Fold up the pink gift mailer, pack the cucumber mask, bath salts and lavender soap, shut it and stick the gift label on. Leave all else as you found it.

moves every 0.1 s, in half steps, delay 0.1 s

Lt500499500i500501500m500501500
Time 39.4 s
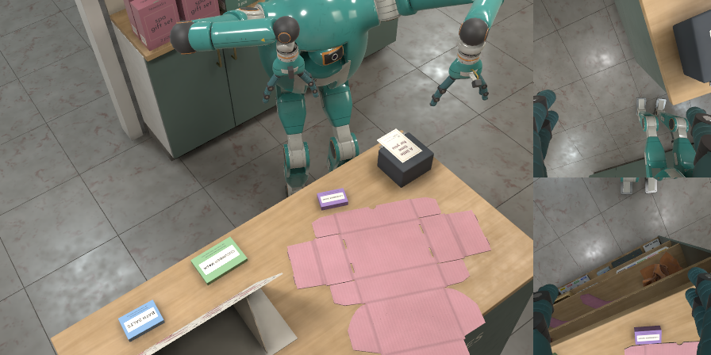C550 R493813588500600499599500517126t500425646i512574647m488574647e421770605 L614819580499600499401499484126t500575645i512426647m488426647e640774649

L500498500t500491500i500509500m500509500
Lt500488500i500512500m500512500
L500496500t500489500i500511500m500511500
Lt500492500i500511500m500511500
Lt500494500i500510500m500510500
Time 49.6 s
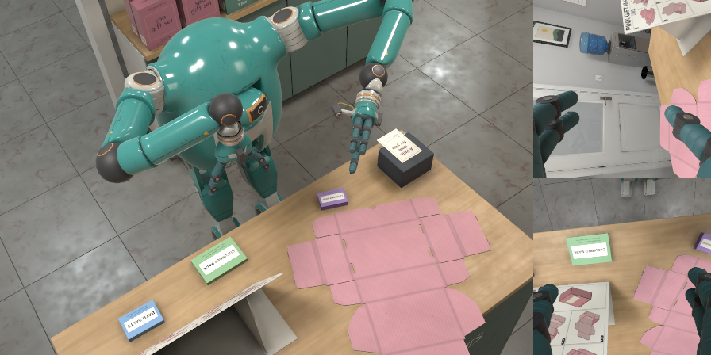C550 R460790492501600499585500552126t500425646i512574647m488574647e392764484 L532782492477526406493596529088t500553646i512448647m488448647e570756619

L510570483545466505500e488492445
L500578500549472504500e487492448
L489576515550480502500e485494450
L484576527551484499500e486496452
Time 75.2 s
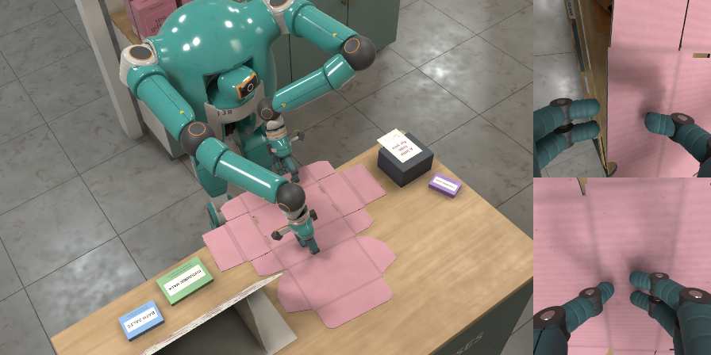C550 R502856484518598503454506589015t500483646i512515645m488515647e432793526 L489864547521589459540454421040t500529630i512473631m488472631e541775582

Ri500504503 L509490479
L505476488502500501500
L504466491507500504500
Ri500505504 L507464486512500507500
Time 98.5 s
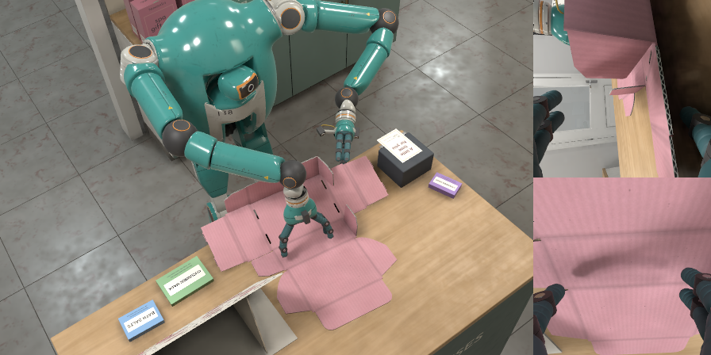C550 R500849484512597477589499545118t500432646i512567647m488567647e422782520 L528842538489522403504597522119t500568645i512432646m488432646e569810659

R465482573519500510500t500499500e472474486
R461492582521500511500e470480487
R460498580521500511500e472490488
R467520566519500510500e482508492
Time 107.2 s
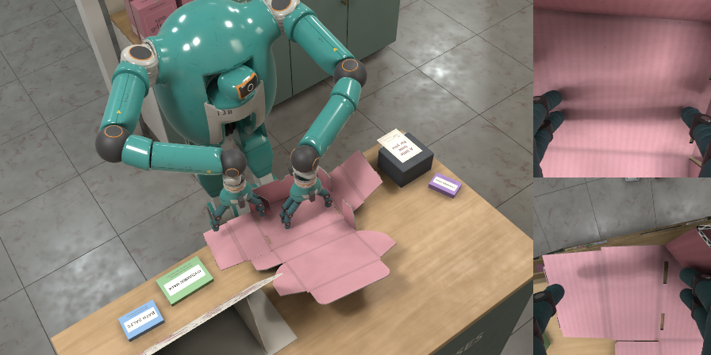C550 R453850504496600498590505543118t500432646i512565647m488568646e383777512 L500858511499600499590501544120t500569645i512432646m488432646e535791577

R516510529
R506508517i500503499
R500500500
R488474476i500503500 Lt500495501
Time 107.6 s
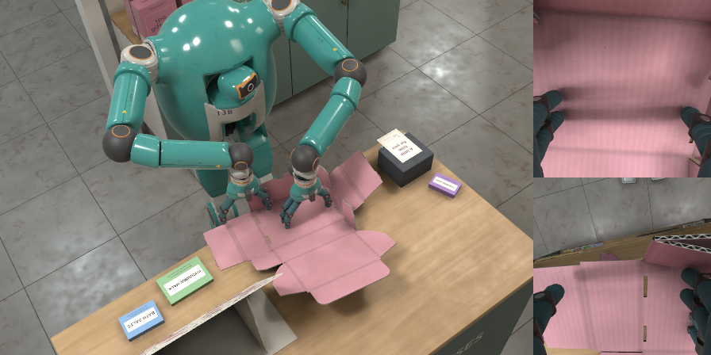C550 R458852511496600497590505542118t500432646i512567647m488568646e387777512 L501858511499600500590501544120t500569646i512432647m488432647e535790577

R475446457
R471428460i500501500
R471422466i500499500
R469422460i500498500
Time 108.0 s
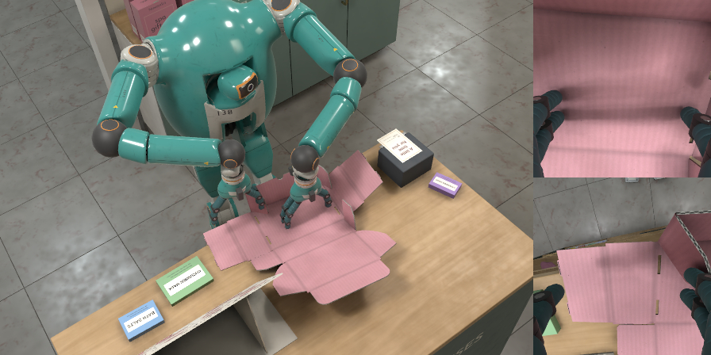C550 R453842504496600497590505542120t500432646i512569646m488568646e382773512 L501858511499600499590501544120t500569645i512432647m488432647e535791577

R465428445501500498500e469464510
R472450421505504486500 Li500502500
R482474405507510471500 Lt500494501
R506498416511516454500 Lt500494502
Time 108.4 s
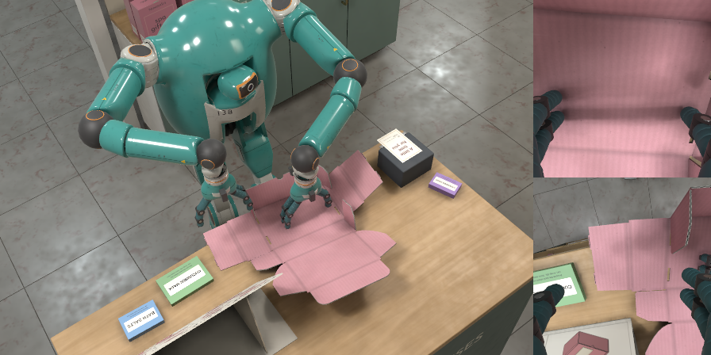C550 R446826490503600500591497541119t500432646i512567647m488568646e375766514 L501858511499600499590501544120t500569645i512432646m488432647e535791577

R529510435514518443500
R538518447515518438500 Lm500503501
R541520450515520436500
R542520454515520436500e472562503 Li500502501
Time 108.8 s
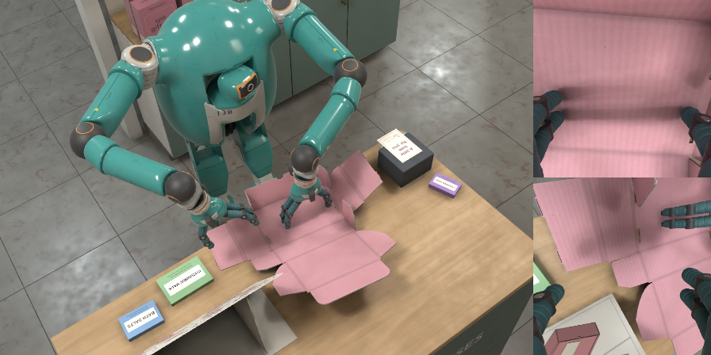C550 R453827477545589508585455526119t500432646i512567646m488568646e366776514 L500858511499600499590501544119t500569645i512433646m488432647e535791577

R544522454515520436500
R545528456513520439500
R541536459513518445500 Lt500493502
R531552467509512463500
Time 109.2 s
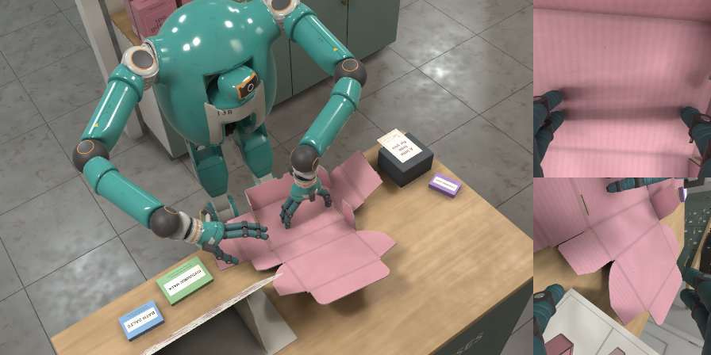C550 R464831467581558507558419508119t500432646i512567646m488568646e363792515 L500858511499600499590501544119t500569645i512433647m488432647e535791577

R526564479503508481500
R534550498
R540530511500500498500
R527514510
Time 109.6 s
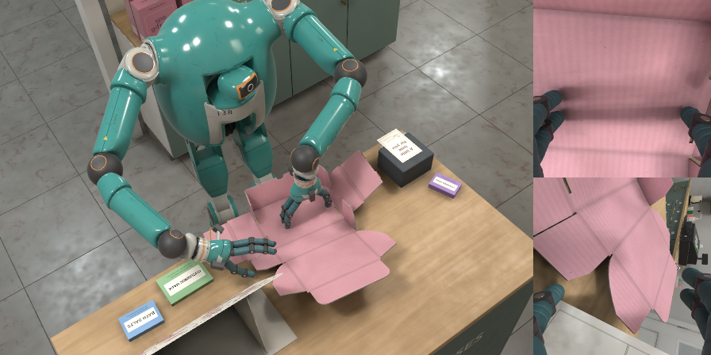C550 R471841464588546505546411503119t500432646i512567646m488568646e368807516 L501858511499600499590501544119t500569645i512432647m488432647e535791577

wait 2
R500502498
hold
Lt500493502
R501504498 Lm500504501
hold
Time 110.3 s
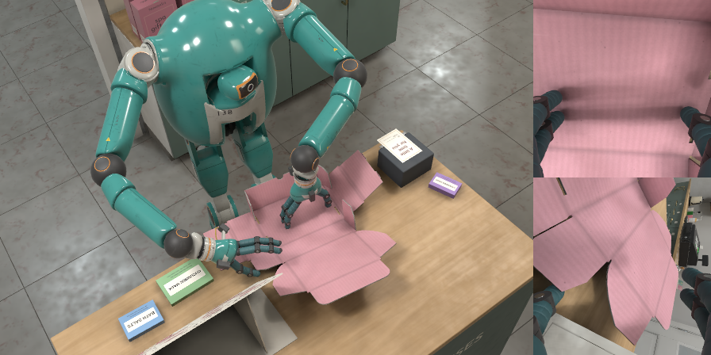C550 R473843465588546505546411504119t500432646i512567646m488568646e370808516 L501858511499600499590501544119t500569646i512432647m488432647e535791577

hold
hold
R512496514e496488499
R524486529
R519470536 Lt500492502
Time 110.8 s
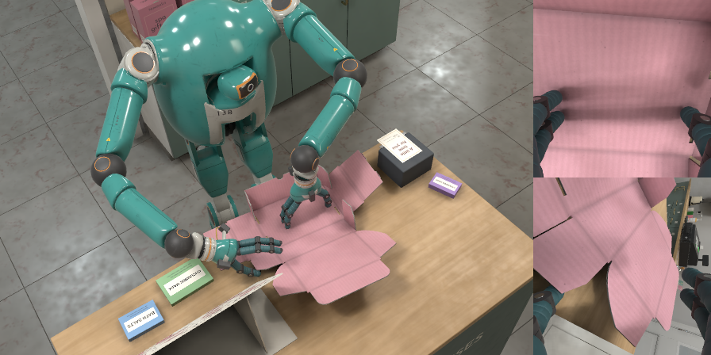C550 R474843466588546505546411504119t500432646i512567646m488568646e370807516 L501858511499600500590501544119t500569646i512432647m488432647e535790577

R508462539502500500500
R510460539
R519468541
R532480537
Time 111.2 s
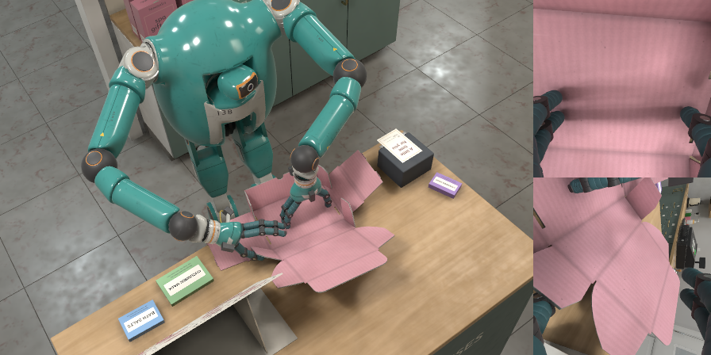C550 R477835475589546505546411503119t500431645i512567646m488568646e365802516 L501858511499600499590501544119t500569646i512432647m488432647e535790577

R542490535e515482492
R549502531
R551514524t500501500
R548526519
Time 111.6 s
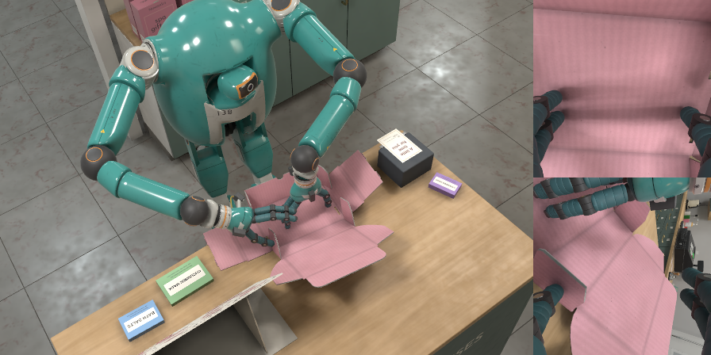C550 R485832483588546505546411503119t500431645i512567646m488568646e367798515 L501858511499600499590501544119t500569646i512432647m488432647e535790577

R541532514 Lt500492501i500503501
R533536506
R523532500
R512520499 Lm500505501
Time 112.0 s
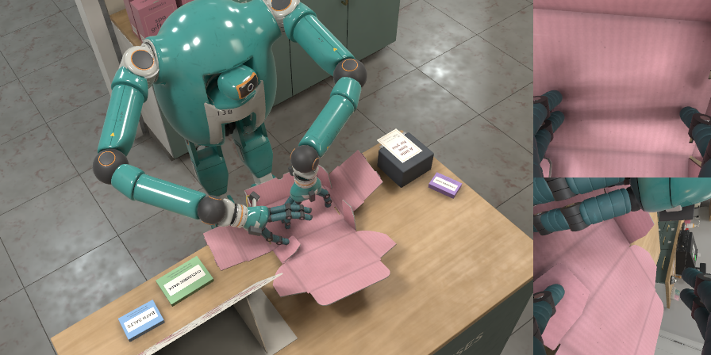C550 R494838486588546505546411503119t500432645i512567646m488568646e374802514 L501858511499600499590501544119t500568645i512432647m488432646e535790577

R501504498 Lt500493502
R488474495t500499500
R475446490e472462497
R455444487 Lm500504501
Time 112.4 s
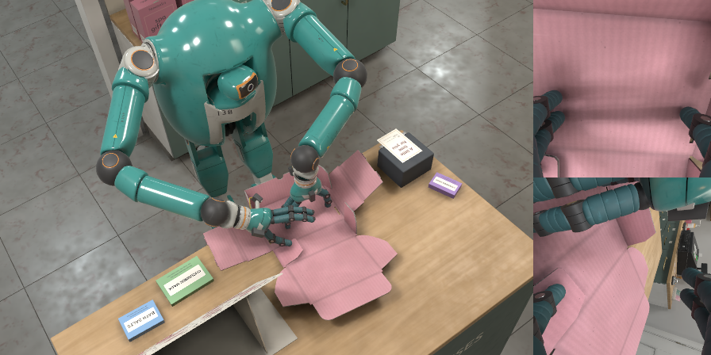C550 R494838486588546505546411503118t500433646i512567646m488568646e374802514 L501858511499600499590501544118t500568645i512433647m488433646e535791577

R439456487
R429452481 Lt500493502
R430444476506502500500 Lt500493502
R451456479525508502500e471474507 Lt500493503
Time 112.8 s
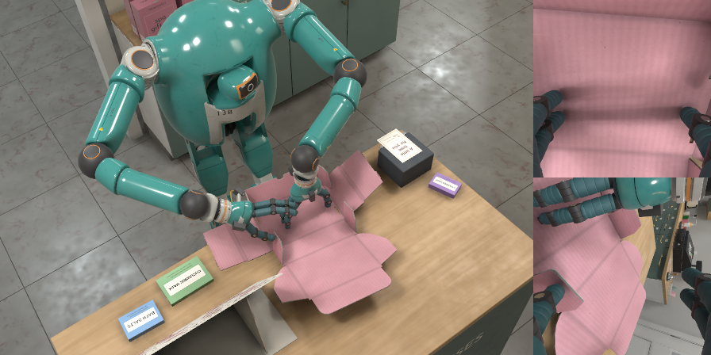C550 R482826483589546505546411503118t500432646i512567646m488568646e364795515 L500858511499600499590501544118t500568645i512433647m488433646e535791577

R476476485548512500500e494486501
R495496489558516500500e511500495
R507512496560516501500e517510494 Lm500503501
R512514499562516501500e519522495
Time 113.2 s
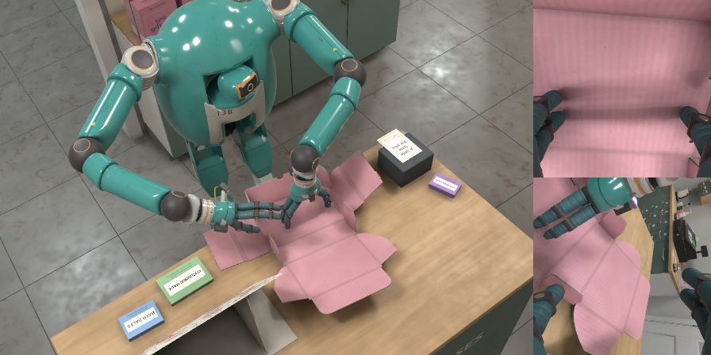C550 R475820480589545511546415473118t500432646i512567646m488568646e361792516 L500858511500600499590501544118t500568646i512433647m488433646e535790577

R512512499560518501500e518536499
R512514499560518501500e519542501 Lm500502501
R510514499560518501500e517542504 Lt500494501
R510518499560518501500e516544504
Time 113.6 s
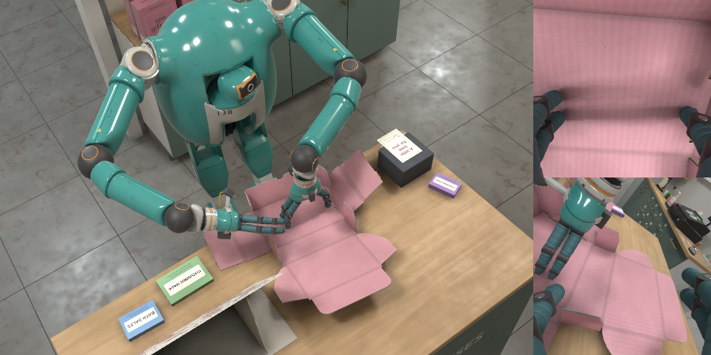C550 R477822480590539519541438433118t500432646i512567646m488568646e365798515 L500858511500600500590500544118t500568646i512433647m488433647e535790577

R510516499560518501500e516542504
R510516499560518501500e514542507 Lt500495501
R512514499560516499500e513542509
R512516499560516499500e513538509
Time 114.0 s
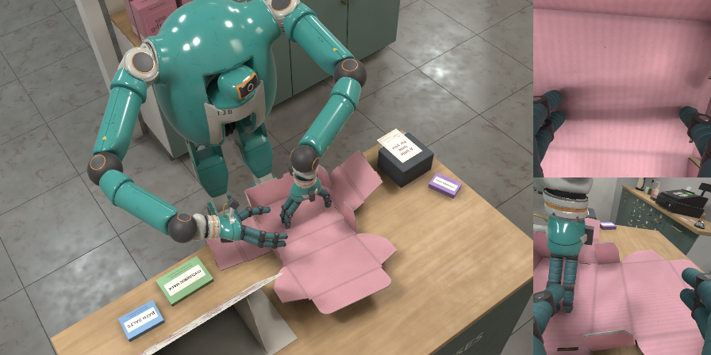C550 R479825481593530523530476408118t500432646i512567646m488568646e368807516 L501858511499600499590501544118t500568646i512433647m488433647e535790577

R511522501556516502500e509538510 Lm500502501
R511534503542512502500e508542515
R512554507527508499500 Lm500501501
R510560508512504499500
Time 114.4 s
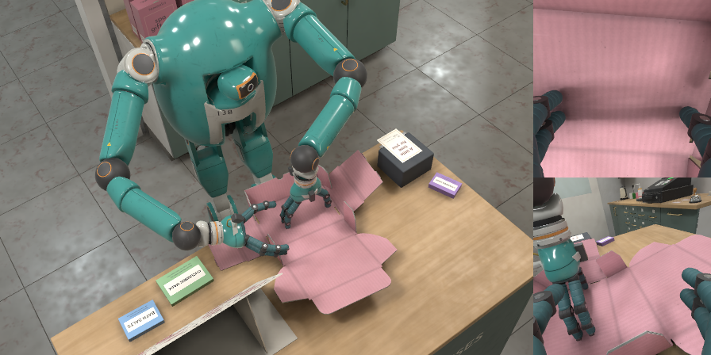C550 R482830481595522523520514403118t500432646i512567646m488568646e371816519 L500858511499600499590501544118t500568646i512433647m488433647e535790577

R508554506
R505534505
Lt500496501i500502501
hold
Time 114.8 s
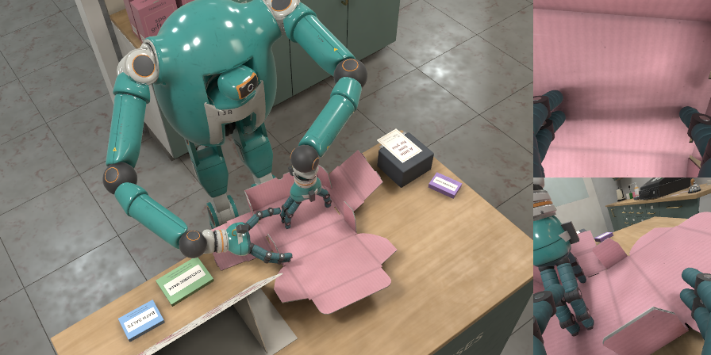C550 R483840483595520523519520404118t500432646i512567646m488568646e373823521 L501858511499600499590501544118t500568646i512433647m488433647e535790577

hold
R493500514506498499500
R485498531507496496500
R480494536502496493500 Lm500501500
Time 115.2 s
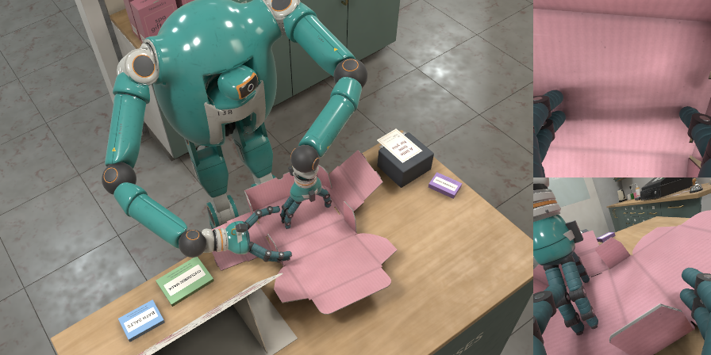C550 R482840486595519524520522404118t500432646i512567646m488568646e372823522 L501858511499600499590501544118t500568645i512433647m488433647e535790577

R480488534496498491500 Lm500501500
R480494536491498490500m500497501 Li500501500m500499500
R481498538491498490500m500496502
R481502540498498490500m500495502
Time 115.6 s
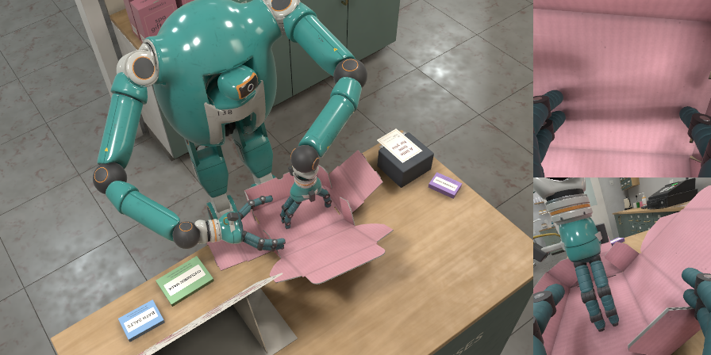C550 R478837493596513525523515404120t500432645i512567646m488571645e364826525 L501858511499600499590501544118t500568645i512433647m488433647e535791577

R481506540502498491500m500494502 Lt500497501
R481510538507500494500m500493502e472528530
R480514536511500495500m500493503
R482518535516500496500m500494502
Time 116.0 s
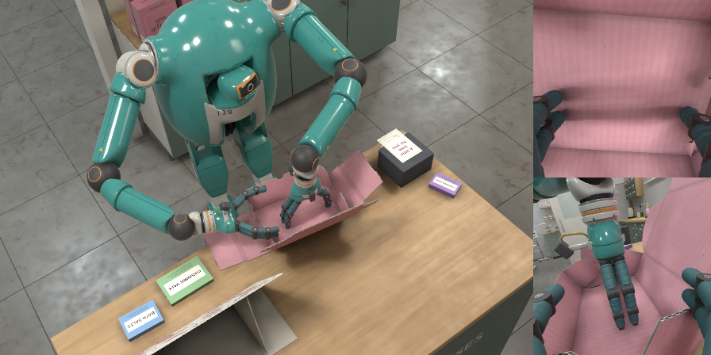C550 R474836501597507525524512404119t500432645i512567646m488569646e357831530 L501858511499600499590501544118t500568645i512433647m488433647e535790577

R485520531518500498500m500495502
R490518519516500500500 Li500501500m500499499
Rm500501500
Rm500504499
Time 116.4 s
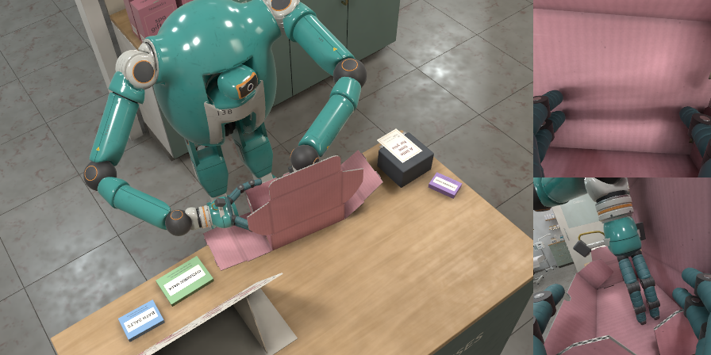C550 R471837507597502525524518405115t500432646i512567646m488561649e353835535 L500858511499600499590501544118t500568645i512433647m488433647e535791577

Rm500505498
R499514496502500501500t500504500i500495500m500502498 Lt500497501
R499520496494500500500t500513500i500488500m500494498 Lt500498501
R501528496483500498500i500488500m500493498
R501528496483502496500t500509500i500488500m500492499
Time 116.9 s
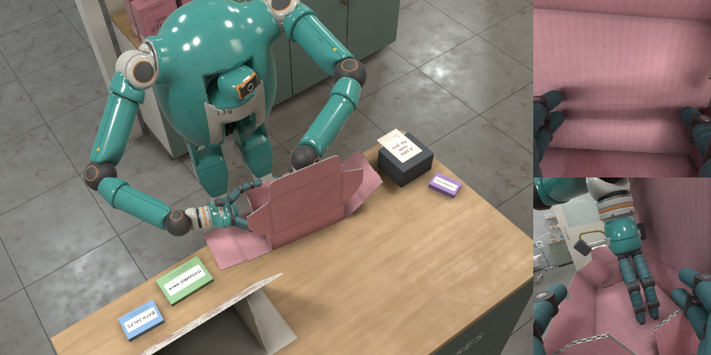C550 R471838507597502525525515404106t500437646i512562647m488558648e353835536 L500858511500600499590501544118t500568645i512433646m488433646e535790577

R501526496489502497500t500506500i500488500m500490499 Li500500501
R503524495496502501500t500505500i500488500m500489500
R502522493503502503500t500506500i500488500m500488500
R502520493505502503500t500508500i500488500m500488500
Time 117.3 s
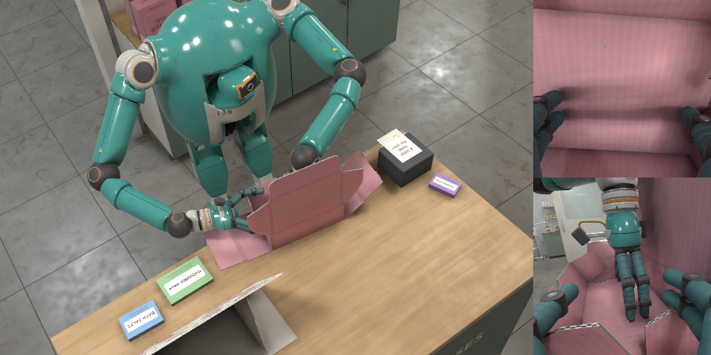C550 R471840506597502524524502403085t500447646i512549647m488549647e354838537 L500858511500600499590501544118t500568646i512433647m488432646e535790577

R503520495505502503500t500509500i500488500m500488500
R503522495504504501500t500509500i500488500m500488500 Lt500499501
R503522495502504501500t500508500i500495500m500488500
R503522495t500511500i500495500m500489500
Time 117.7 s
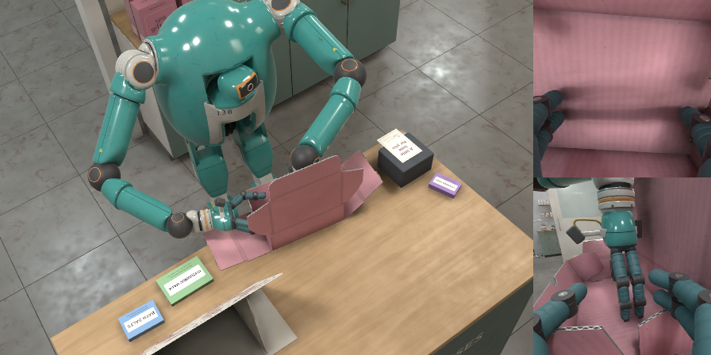C550 R472840505598502521521500402062t500457646i512533647m488538647e355838537 L500858511499600499590501544118t500568646i512433647m488432646e535790577

R503522495503502503500t500512500m500495500 Li500499500
R505522497502502501500t500505500m500494500
R505522497502504501500t500505500m500494500 Lt500499500
R505522495t500508498i500493499m500492498
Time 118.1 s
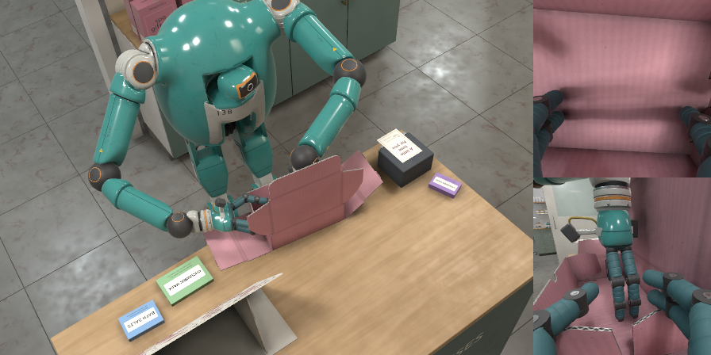C550 R472840504598502519519497402045t500468646i512528647m488533647e355839538 L500858511499600499590501544118t500568646i512433647m488432646e535790577

R503522495502504501500t500516496i500488497m500487497
R503522495502504501500t500515496m500487497
R505522495502504501500t500507498i500497499m500491498 Li500498499
R505522495502504501500t500498501i500503501m500496500
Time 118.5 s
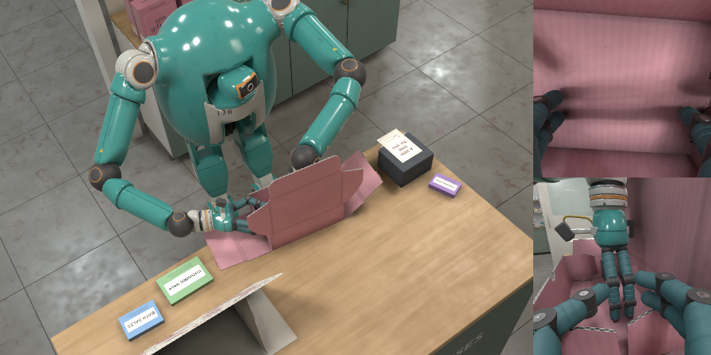C550 R473841502599502515516495401023t500481643i512519644m488526646e355839538 L500858511499600499590501544118t500568646i512433647m488432646e535791577

R503522495500504502500t500494502i500505501m500499500 Lt500499500
R503524495500506502500t500493502i500505501m500501501 Lt500499500
R504524493500506502500t500494501i500505501m500502501 Lt500500501
R504524493502506501500t500495501m500503501 Lt500500501
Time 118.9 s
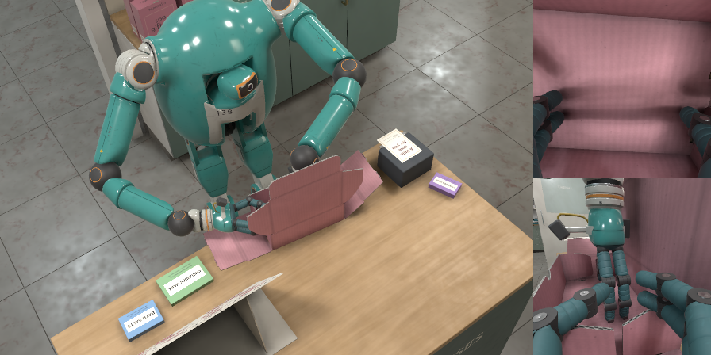C550 R474841501599502512512492401027t500478644i512522645m488523645e355840539 L500858511500600499590501544119t500568645i512433646m488432646e535791577

R504524491502508501500i500503501m500504501 Li500499500
R504524491502508501500t500497501m500505501 Lm500500501
R503524489500508502500m500506501 Lt500500499
R503524489500510500500i500501500
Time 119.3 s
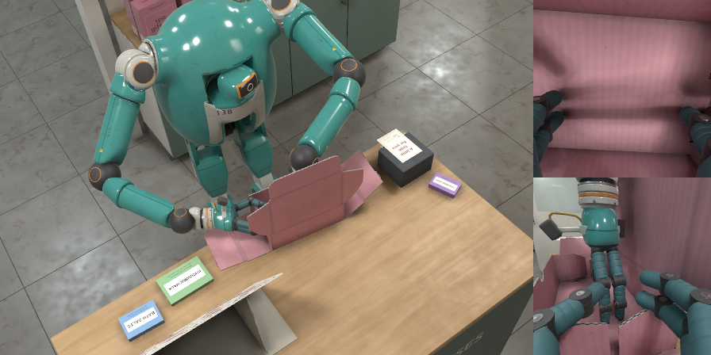C550 R474841501600502507507492401032t500474645i512526646m488521645e354840539 L500858511500600499590500544119t500569646i512432646m488432646e534790577

R503524489502510500500t500499500 Lm500501500
R503524489502508501500i500501500 Li500500501
hold
Lt500500501
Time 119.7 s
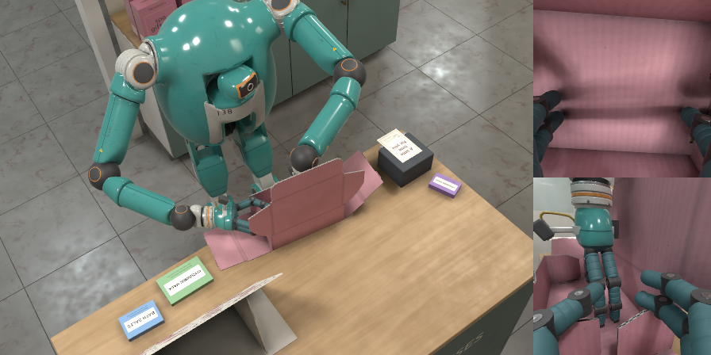C550 R475840500600502501501490400034t500472645i512527646m488520645e353841540 L500858511500600499590501544120t500569645i512432646m488432646e535791577

hold
hold
L502474501
L505432503
